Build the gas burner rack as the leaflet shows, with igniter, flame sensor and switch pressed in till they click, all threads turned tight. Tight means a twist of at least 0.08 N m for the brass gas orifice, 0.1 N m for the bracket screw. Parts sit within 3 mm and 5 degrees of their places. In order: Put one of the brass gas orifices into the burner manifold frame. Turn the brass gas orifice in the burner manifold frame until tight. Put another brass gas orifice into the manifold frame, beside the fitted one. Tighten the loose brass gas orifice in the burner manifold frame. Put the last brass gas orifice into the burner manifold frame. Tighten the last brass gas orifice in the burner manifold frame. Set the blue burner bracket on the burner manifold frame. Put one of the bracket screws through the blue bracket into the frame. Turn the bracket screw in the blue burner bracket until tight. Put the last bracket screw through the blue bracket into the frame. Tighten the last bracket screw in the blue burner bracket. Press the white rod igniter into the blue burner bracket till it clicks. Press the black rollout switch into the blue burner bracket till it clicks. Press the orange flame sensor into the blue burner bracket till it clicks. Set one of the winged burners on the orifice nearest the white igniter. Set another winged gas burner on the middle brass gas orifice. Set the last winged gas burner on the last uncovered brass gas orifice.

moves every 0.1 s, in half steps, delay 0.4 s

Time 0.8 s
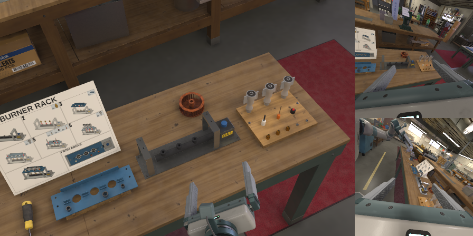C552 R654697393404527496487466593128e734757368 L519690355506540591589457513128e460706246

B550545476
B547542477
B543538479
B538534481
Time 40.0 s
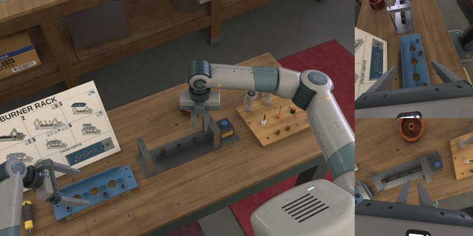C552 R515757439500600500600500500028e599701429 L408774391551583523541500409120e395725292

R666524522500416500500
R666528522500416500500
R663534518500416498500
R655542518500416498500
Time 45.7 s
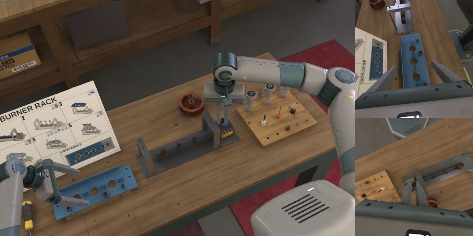C552 R528755443500600499400500503013e614700429 L408774391551583523541500409120e395725293

R402552481500404502500
R439574488500414502500
R473574494502434502500
R494562499502454502500
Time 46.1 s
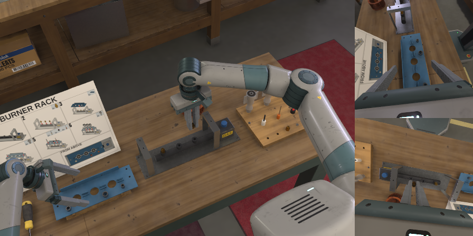C552 R502755438501600499415500448013e588698428 L407774390551583523541500409120e395725293

R500536500500474502500
hold
hold
L502498498
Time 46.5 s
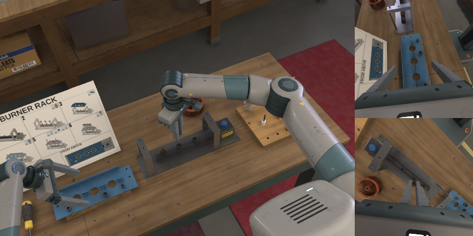C552 R491766436501600500447500415013e575703425 L408774391551583523541500409120e395725293

hold
hold
R504498497
hold
hold
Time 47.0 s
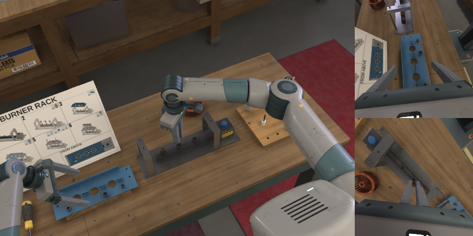C552 R491769437500600500454500411013e575706425 L407774390551583523541500409120e395725292

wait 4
R504498499
hold
hold
R504498499
hold
hold
R504518499502494500500
R504538499502488500500
R504546497500488500500
R502540500500492500500
R502530500
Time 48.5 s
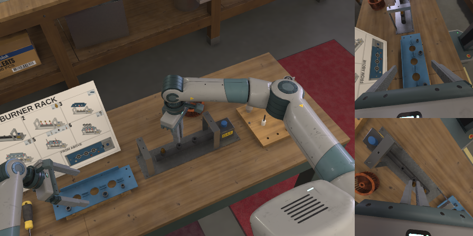C552 R491769437500600500454500411013e576706425 L407774390551583523541500409120e395725292

R502522500
R504514497
hold
hold
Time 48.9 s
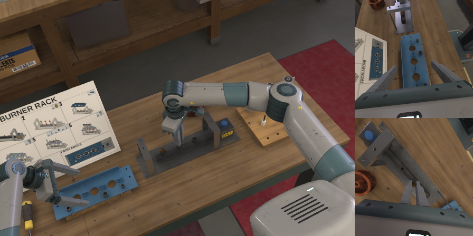C552 R491776437500600500459500409013e576709425 L407774390551583523541500409120e395725292

R504500499
hold
hold
R504500499500546500500
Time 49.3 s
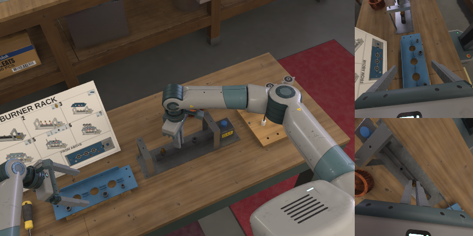C552 R491779437500600500460500409013e576711425 L407774390551583523541500409120e395725292

R504500499500594500500
R504500499500632500500
R504500499500646500500
R504500499500652500500
R504500499500652502500
R504500499500652502500
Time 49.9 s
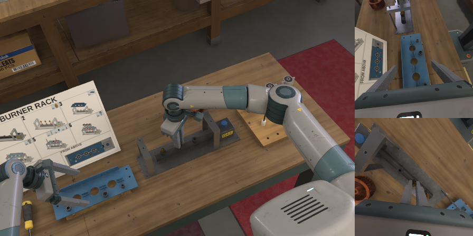C552 R491779437500600500442500418013e576711425 L407774390551583523541500409120e395725292

R504500499500652500500
R504500499500652500500
R504500499500654500500
R504500499500654500500
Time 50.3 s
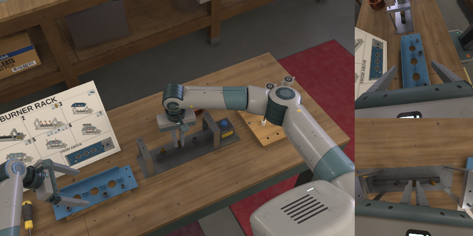C552 R491779437500600500401500488013e576713424 L407774390551583523541500409120e395725292

R504500499500652500500
R504500499500652500500e493524493
R504500499500652500500
R504500499500652500500
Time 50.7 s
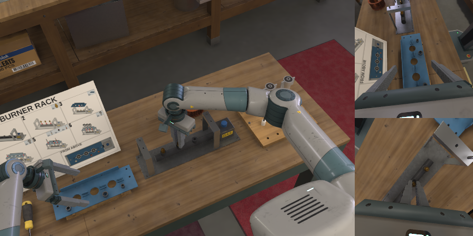C552 R491779437500600500425500567013e576715424 L408774390551583523541500409120e395725292

R504500499500652500500
R504500499500652500500
R504500499500654500500
R504500499500654500500
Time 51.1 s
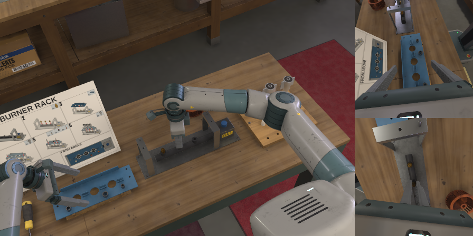C552 R491779437500600500501500600013e576718423 L407774390551583523541500409120e395725292

R504500499500652500500
R504500499500652500500e486532488
R504500499500652500500
R504500499500652500500
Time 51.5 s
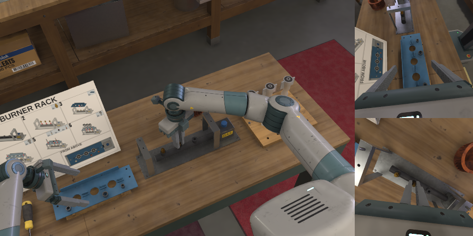C552 R491779437500600500576500564013e575721423 L407774390551583523541500409120e395725292

R504500499500652500500
R504500499500648500500
R504500499500612500500
R504500499500566500500
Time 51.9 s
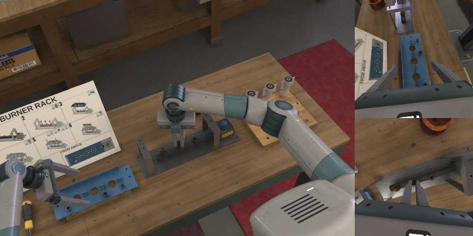C552 R491779437500600500599500484013e574725421 L407774390551583523541500409120e395725292

R504500499500528500500
hold
hold
hold
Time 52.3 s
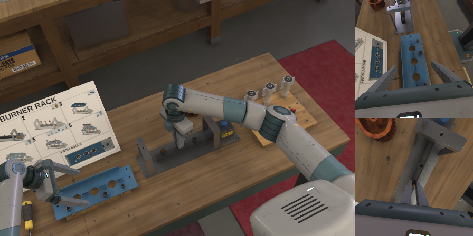C552 R491779437500600500556500417013e573729420 L407774390551583523541500409120e395725292

R504500499500500500510
hold
hold
hold
